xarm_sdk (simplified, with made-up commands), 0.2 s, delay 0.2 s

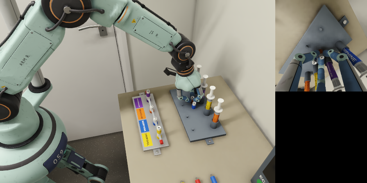R 529 284 39, 23 10 -97, 80 55 25, 10, tips 0 -13 147, 12 7 147, -11 6 147. Base. Camera 517 -303 650, -24 67 -70, 96 25 -9
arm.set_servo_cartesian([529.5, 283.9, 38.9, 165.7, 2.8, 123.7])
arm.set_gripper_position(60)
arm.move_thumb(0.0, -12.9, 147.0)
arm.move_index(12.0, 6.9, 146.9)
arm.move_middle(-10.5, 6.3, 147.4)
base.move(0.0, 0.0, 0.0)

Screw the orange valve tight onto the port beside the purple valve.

arm.set_servo_cartesian([514.9, 276.8, 79.5, 170.9, 5.6, 148.3])
arm.set_gripper_position(0)
arm.move_thumb(0.0, -6.7, 143.5)
arm.move_index(3.0, 1.9, 141.9)
arm.move_middle(-3.0, 2.0, 142.8)
